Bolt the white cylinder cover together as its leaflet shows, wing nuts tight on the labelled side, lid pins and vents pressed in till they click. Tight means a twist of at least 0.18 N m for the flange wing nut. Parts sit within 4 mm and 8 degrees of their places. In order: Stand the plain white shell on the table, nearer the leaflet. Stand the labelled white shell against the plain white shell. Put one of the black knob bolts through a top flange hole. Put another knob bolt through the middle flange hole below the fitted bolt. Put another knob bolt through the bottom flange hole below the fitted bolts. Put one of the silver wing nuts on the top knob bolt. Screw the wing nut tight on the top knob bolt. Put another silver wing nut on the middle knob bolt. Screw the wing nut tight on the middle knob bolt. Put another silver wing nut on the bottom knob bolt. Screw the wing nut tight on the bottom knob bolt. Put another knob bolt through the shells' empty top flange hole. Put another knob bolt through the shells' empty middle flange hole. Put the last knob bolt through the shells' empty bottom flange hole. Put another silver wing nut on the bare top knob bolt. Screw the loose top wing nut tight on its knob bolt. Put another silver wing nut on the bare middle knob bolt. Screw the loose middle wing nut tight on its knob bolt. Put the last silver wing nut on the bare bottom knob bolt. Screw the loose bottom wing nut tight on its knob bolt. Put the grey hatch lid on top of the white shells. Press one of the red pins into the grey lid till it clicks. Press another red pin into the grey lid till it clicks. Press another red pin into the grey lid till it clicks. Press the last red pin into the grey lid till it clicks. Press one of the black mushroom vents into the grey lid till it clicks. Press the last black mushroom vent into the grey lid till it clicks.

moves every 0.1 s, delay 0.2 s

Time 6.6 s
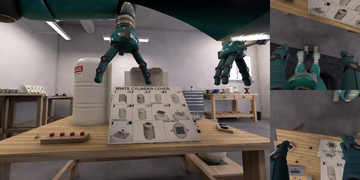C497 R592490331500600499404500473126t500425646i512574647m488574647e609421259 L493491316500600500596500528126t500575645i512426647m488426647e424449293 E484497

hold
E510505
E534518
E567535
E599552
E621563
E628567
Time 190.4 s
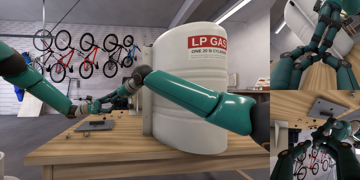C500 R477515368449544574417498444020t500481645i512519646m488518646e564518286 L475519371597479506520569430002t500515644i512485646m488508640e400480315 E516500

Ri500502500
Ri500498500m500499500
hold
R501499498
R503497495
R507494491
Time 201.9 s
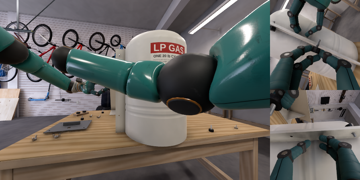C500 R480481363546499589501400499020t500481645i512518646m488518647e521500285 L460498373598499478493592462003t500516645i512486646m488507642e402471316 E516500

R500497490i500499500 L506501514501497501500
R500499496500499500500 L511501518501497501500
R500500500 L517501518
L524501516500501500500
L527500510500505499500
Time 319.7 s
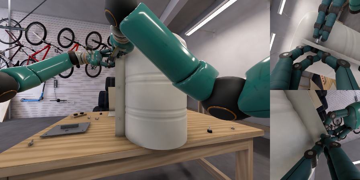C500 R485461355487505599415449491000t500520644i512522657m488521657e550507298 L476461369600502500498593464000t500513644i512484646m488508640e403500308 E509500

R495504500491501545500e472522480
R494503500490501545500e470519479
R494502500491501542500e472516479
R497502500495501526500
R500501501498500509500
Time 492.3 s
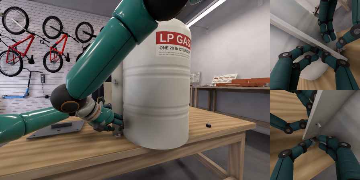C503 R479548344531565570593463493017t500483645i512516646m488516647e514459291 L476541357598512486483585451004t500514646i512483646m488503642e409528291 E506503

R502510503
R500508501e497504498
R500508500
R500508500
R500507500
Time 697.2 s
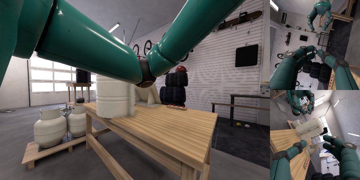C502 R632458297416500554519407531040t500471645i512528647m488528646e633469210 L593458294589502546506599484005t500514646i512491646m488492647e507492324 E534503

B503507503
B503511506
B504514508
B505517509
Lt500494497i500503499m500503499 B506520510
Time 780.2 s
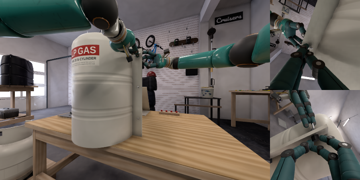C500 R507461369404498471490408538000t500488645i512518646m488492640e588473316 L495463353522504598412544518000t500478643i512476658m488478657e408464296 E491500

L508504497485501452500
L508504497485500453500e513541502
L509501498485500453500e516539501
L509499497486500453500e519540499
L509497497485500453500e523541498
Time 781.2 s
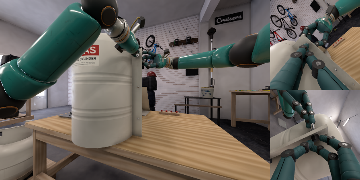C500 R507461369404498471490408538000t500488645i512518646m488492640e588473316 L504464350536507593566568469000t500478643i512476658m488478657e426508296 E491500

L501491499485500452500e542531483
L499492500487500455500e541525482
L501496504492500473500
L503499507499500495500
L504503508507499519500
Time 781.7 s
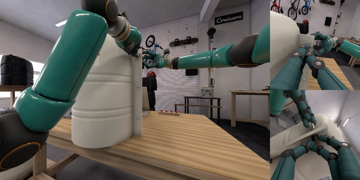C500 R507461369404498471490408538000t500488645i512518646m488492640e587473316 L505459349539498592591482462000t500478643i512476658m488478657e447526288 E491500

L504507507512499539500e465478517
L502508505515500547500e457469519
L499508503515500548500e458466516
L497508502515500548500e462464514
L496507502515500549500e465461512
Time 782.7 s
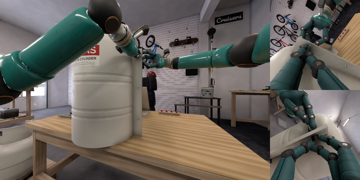C500 R507461369404498471490408538000t500488645i512518646m488492640e588473316 L503465355533508594531593482000t500478643i512475658m488479657e419497298 E491500

L492498503515499548500e487458499
Rt500522489i500467482m500492495 L493496503515499548500e489458497
L494495503515500548500
L495494502515500548500
L496493501515499548500e498464495
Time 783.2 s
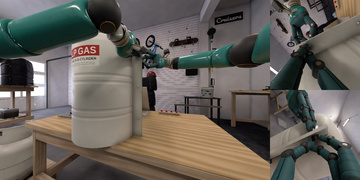C500 R507461369404498471490408538000t500488645i512518646m488492640e587474316 L498465356525507597444582508000t500478643i512475658m488479657e410475298 E491500

L498492500515499548500e501463494
L499492500515499548500e503465493
L501492499515500548500e504467492
L503493498513500544500e505470492
L502496498508500527500m500509499e504479494
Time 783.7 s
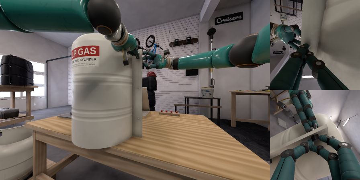C500 R507461369404498471490408538000t500488645i512518646m488492640e587474316 L496460357521499598402501521000t500478643i512475658m488479657e409455294 E491500

L501499499m500510499e502493498
L501501499500500501500m500512498e501499500
L501501499m500509498e501502501
Lm500512498
hold
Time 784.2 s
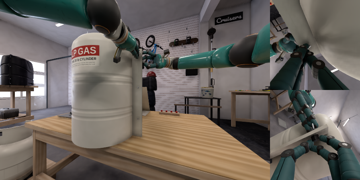C500 R507461369404498471490408538000t500488645i512518646m488492640e587474316 L496458357522495597411458518000t500478643i512475658m488479657e410446292 E491500

hold
Lm500511498
Lm500510498
hold
Lm500511498
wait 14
L498504497493500480500
L496508495486500460500e494526506
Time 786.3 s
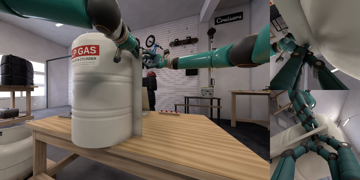C500 R507461369404498471490408538000t500488645i512518646m488492640e587474316 L496458357522496597411458518000t500478643i512475658m488480657e410447292 E491500

L496508493485500452500e493529506
L498507493485500452500
L501508496485500452500
L503508498485500453500e502535506
L506507499485500452500e504537506
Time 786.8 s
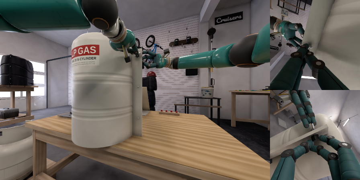C500 R507461369404498471490408538000t500488645i512518646m488492640e588473316 L495462354521504598408535519000t500478643i512476658m488479657e408459295 E491500

L507505498485501452500e508539505
L508505498485501452500e510540504
L509501497486500452500e511539502
L509501497485500453500e516541501
L509500497485501453500e518543499
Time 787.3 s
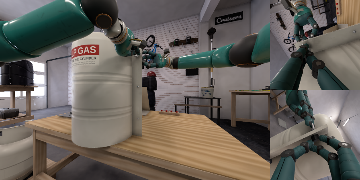C500 R507461369404498471490408538000t500488645i512518646m488492640e588473316 L499465352528509596474597498000t500478643i512476658m488479657e410480298 E491500

L509498497485501452500e522543497
L508495497486500453500e526541495
L507495497485500452500e529541493
L505494497485500453500e532539491
L504492498486500453500e535537488
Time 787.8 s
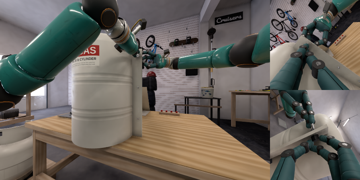C500 R507461369404498471490408538000t500488645i512518646m488492640e588474316 L504465351536507593560575471000t500478643i512476658m488479657e422503297 E491500

L503492498486500452500e539535485
L501492499485500452500e542532483
L499492500487500456500e541526482
L501495504492500473500e526514489
L503499507499500495500
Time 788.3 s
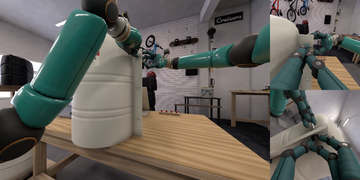C500 R507461369404498471490408538000t500488645i512518646m488492640e587473316 L506460350539499592592490461000t500478643i512476658m488479657e442522290 E491500

L504503508507499519500
L504507507512499539500e465477517
L502508505514500547500e458469519
L499508503515500547500e460467515
L497508503515500548500e462464513
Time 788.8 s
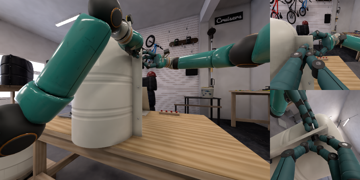C500 R507461369404498471490408538000t500488645i512518646m488492640e588473316 L507461353538501593591515462000t500478643i512476658m488480657e441521291 E491500

L495507504515500549500e465460511
L494506504515500548500e469459508
L493505504515499549500e473457506
L492503505515499549500e477457504
L491501505515500549500e480457501
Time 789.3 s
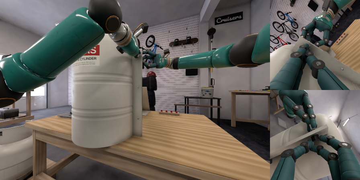C500 R507461369404498471490408538000t500488645i512518646m488492640e588473316 L504465354534507594540589479000t500478643i512475658m488481657e421501298 E491500

L491499505514500548500e482457499
L491498504515499548500e487457498
L491496504515499549500e490458497
L492494503515499548500e493461496
L493492503515499548500e497462495
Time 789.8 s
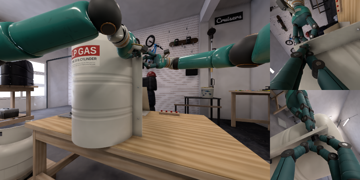C500 R507461369404498471490408538000t500488645i512518646m488492640e587474316 L499466356526507596452588506000t500478643i512475658m488481657e411478298 E491500

L495491502515499548500e498461494
L497490501515499548500e499463493
L499490500515499548500e502466493
L501490499515499548500e505465492
L502491499515500545500e506467491
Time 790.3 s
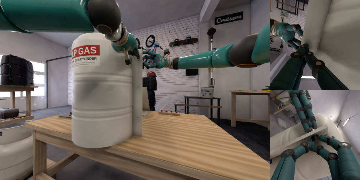C500 R507461369404498471491408538000t500488645i512518646m488492640e587473316 L496461357521501598403511521000t500478643i512475658m488481657e409458295 E491500

L502494499509500528500e503480494
hold
hold
L501499499500500500500
hold
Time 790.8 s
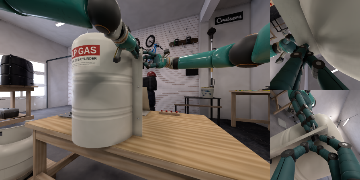C500 R507461369404498471490408538000t500488645i512518646m488492640e587473316 L496458357522496598411458518000t500478643i512475658m488481657e410445292 E491500

L501500499499500496500
L499503497494500479500
L497506495488500462500
L496509494485500454500e492529506
L498509494485500453500e494530506
L501509496485500453500e498535507
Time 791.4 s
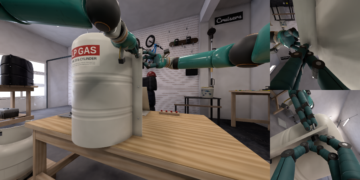C500 R507461369404498471490408538000t500488645i512518646m488492640e587473316 L495460355521500598402498521000t500478643i512476658m488480657e409452294 E491500

L504508498485501452500e500536506
L506507498485501452500e503535505
L507506498485500453500
L508505498485500452500
L508503497485500452500e511541503
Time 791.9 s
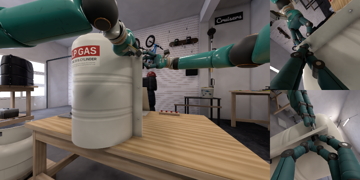C500 R507461369404498471490408538000t500488645i512518646m488492640e588474316 L497465353525508597441580509000t500478643i512476658m488480657e408470297 E491500

L509501497485501453500e513539502
L509499497486501452500e517541500
L508497497486500453500e521542498
L508496496485500452500e525542496
L507495497485500452500e528541493
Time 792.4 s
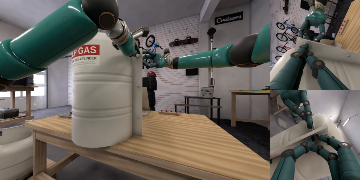C500 R507461369404498471490408538000t500488645i512518646m488492640e587473316 L502465352533509594528594482000t500478643i512476658m488480657e415492298 E491500

L506493498486500453500e531540491
L504492498486501453500e535538488
L503492498485501452500e538536486
L501492499485500452500e541532484
L500492500487500456500e540527483
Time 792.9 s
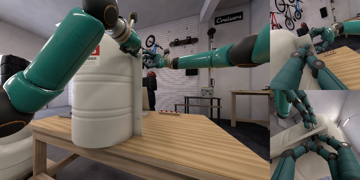C500 R507461369404498471490408538000t500488645i512518646m488492640e587473316 L506462350538503592588528462000t500478643i512476658m488480657e432514294 E491500

L500495503492500473500
L502499507498500494500
L504503508507499519500
L505507507513499539500e465476516
L502508505515499547500e458468518
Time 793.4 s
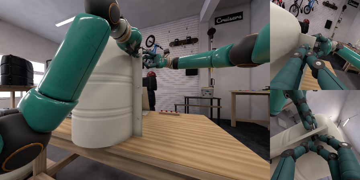C500 R507461369404498471490408538000t500488645i512518646m488492640e587473316 L506459352539498592590480462000t500478643i512476658m488480657e447525288 E491500

L499508503515500548500e460465515
L497508503515500548500e463464512
L495507504515500549500e466460510
L494506505515499549500e470458508
L493505505515499549500e474457506
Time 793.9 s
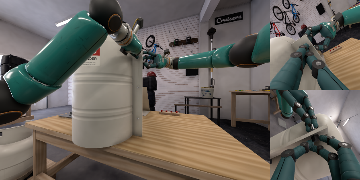C500 R507461369404498471490408538000t500488645i512518646m488492640e587473316 L506464354536505593569566470000t500478643i512475658m488481657e428509296 E491500

L492503505514500549500e477456504
L491501505514500548500e480457501
L490499505515499549500e484457499
L490497505515499549500e486457497
L491495505515499548500e492460497
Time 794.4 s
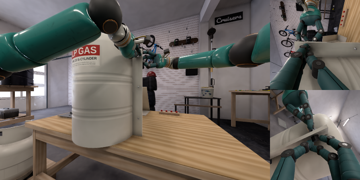C500 R507461369404498471490408538000t500488645i512518646m488492640e587473316 L501466356529508595487599495000t500478643i512475658m488481657e414486299 E491500

L492494505515499548500e495461496
Ri500466481 L493492504515499548500e496459494
L495490503515499548500
L496490502516499549500
L498489501516499548500e503464492
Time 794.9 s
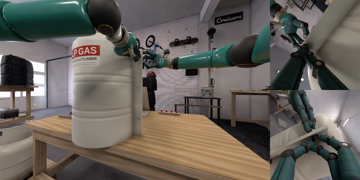C500 R507461369404498471490408538000t500488645i512518646m488492640e587474316 L497463357523504597414548518000t500478643i512475658m488481657e409465296 E491500

L501489500515499548500e506465492
L502490499514499545500i500511499e508469492
L502493499509499528500e505481495
L502497500504500510500i500511499e503492498
hold
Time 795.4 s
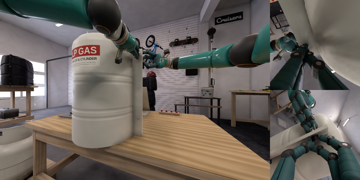C500 R507461369404498471491408538000t500488645i512518646m488492640e587473316 L496458357521496598410461518000t500478643i512473658m488481657e410447292 E491500

hold
L499503497493500479500
L496507494486500459500
L496509493484500452500e491529506
L498509493485500452500i500511499
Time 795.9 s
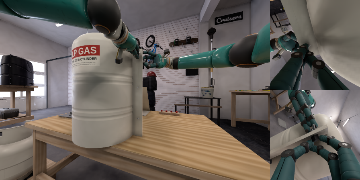C500 R507461369404498471490408538000t500488645i512518646m488492640e587473316 L496459356521498598404479520000t500478643i512475658m488480657e410447292 E491500

L501508495485500452500
L504508498485501453500e500534506
L506507498485501453500i500510499e504536506
L507506498485500452500e506539506
L508506498485500453500i500511499e508539505
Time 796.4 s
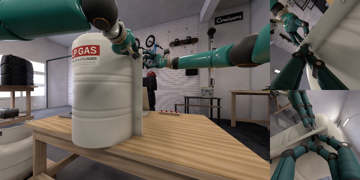C500 R507461369404498471490408538000t500488645i512518646m488492640e587474316 L496464354523506597428568513000t500478643i512475658m488480657e408465296 E491500

L508501497485500453500e510538503
L509500497485500452500e513541502
L509500497485500452500e516542500
L509498497486501453500e519542498
L508496496486500452500e523542497
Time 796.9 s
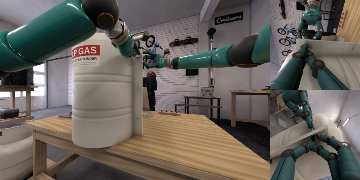C500 R507461369404498471490408538000t500488645i512518646m488492640e587473316 L501466352531510595510599487000t500478643i512476658m488480657e413486298 E491500

L507495497485500452500e527542495
L506493497485501452500e531541492
L504492498485500452500e534539489
L502492498486500453500e537536486
L500492499486500453500e539534484
